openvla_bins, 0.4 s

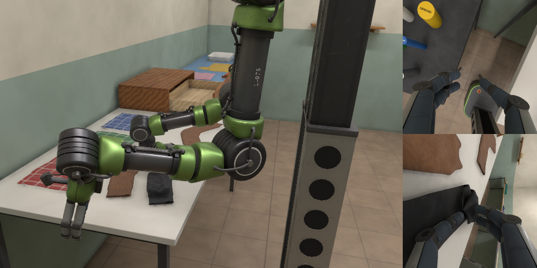R -101 99 1356, 62 23 75, 37 -93 -2, 20, tips 0 -19 146, 12 18 147, -12 17 147. L -285 211 778, -24 90 35, -3 -37 93, 34, tips 0 26 145, 12 -25 147, -12 -25 147. Base. Camera 642, 3 -93 -37

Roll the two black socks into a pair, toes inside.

119 129 119 114 123 140 51 128 130 128 128 127 128 128 128 128 128 128 128 128 128 128 69 128 128 128 128 128 128 128 128 128 128 128 128
